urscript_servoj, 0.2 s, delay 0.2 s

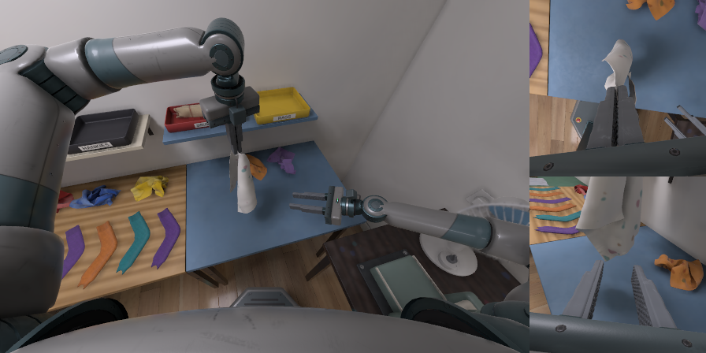R joints 39 63 -79 121 124 -9 -75, 473 -115 223, 32 89 -34, 94 -34 -1, 40. L joints 97 27 -83 115 96 -99 120, 524 83 442, 7 5 -100, 52 -85 0, 3. Torso joints 869. Base. Head 0 52. Camera 131 -2 807, 62 0 -79, 0 -100 0
servoj([0.6723, 1.0996, -1.3716, 2.1069, 2.1683, -0.1516, -1.3129]) # right
rq_move(176) # right
servoj([1.6969, 0.4713, -1.4481, 2.0069, 1.6732, -1.7314, 2.0908]) # left
rq_move(249) # left
set_torso([0.869])
set_base([0.000, 0.000, 0.0000])
set_head([-0.0014, 0.9018])

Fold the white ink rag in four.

rq_move(244) # left
set_base([0.000, 0.000, 0.0002])
set_head([-0.0014, 0.9007])
